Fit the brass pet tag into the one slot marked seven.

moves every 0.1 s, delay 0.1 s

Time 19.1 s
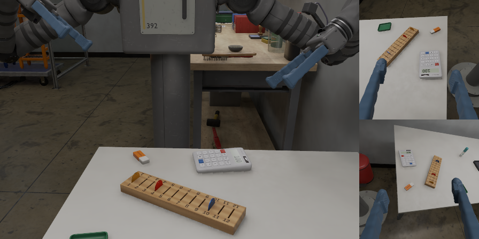C523 R436533458573560467489462408124e351550529 L560556437424563482501529596124e632551521

hold
R505504494501501500500
R513511484503503500489
R522520472505506499500
R529528462507508499482e509505464
R533533457508510499500e517512457
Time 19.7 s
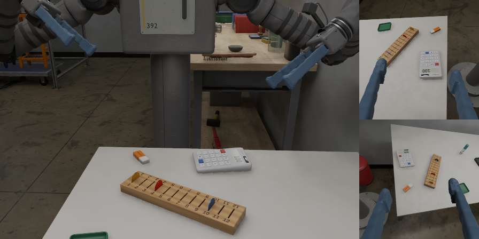C523 R441537452572561466486466407108e351549525 L560556437424563482501529596124e632551521

R536536454509510499480e524518453
R536537454509511499500e528521454
R536539454509511499480e532522457
R535541455508511499500e534523462
R534543457508510500480e536524466
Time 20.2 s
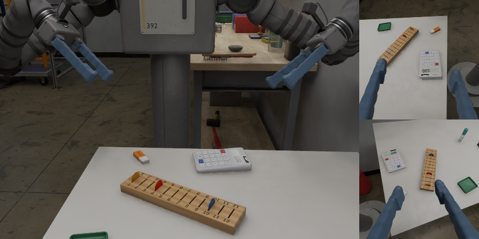C523 R455553433568564465472479406060e360555507 L560556437424563482501529596124e632551521

R533546459509510500500
R532548460509511500500
R530552463509511499500
R528554466508511499500
R524556472508510499500
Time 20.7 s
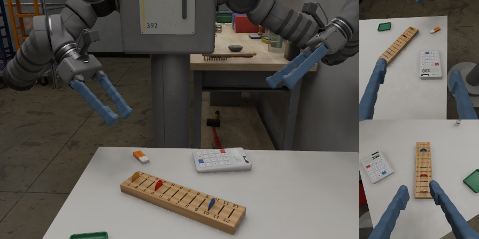C523 R469572416564568465459492409042e375565494 L560556437424563482501529596124e632551521

R520555478508510500500e531524498
R514549485506508500500
R510540490
R505528495
R503515498
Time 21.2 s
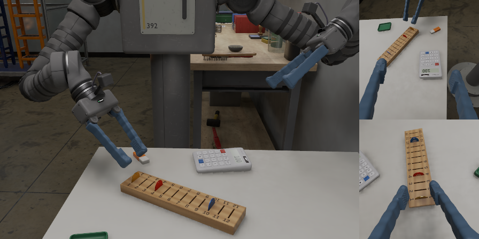C523 R476593408561571465449500414042e387573493 L560556437424563482501529596124e632551521

hold
R500502500
hold
hold
R501506500
R502512500
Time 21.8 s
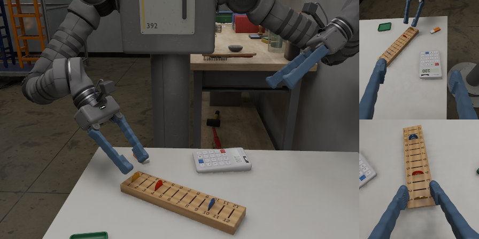C523 R476595408560571464449500414042e388575494 L560556437424563482501529596124e632551521

R502517500
R501517500500501500500
R501514500
R501511500
hold
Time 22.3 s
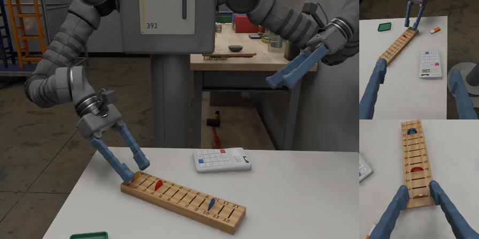C523 R476601408560571464448500414042e389577496 L560556437424563482501529596124e632551521

R500503500
hold
R500501500500500500460
R500500500500500500460
R500500500500500500460
hold
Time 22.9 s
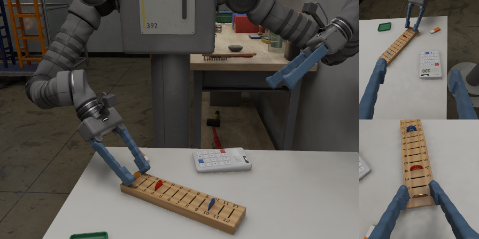C523 R477603408560571464448500414042e389577496 L560556437424563482501529596124e632551521

R500500500500500500463
hold
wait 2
R500496500
R500493500
R500487500
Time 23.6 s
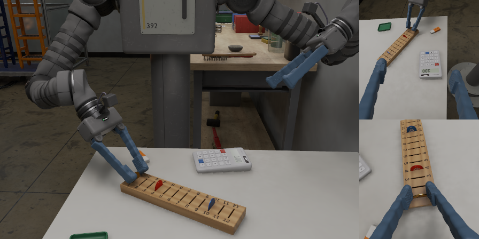C523 R477602408560571464448500415027e389577496 L560556437424563482501529596124e632551521

R500484499
R503479498
R508477495e506494486
R520480488
R532486481
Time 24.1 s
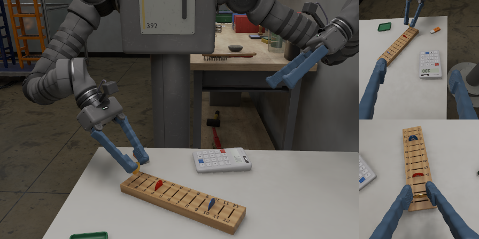C523 R478594407560571464448500415027e389575493 L560556437424563482501529596124e632551521

R541493475
R546497473
R547500473e534489468
R545502473e533488471
R536508478e526489478
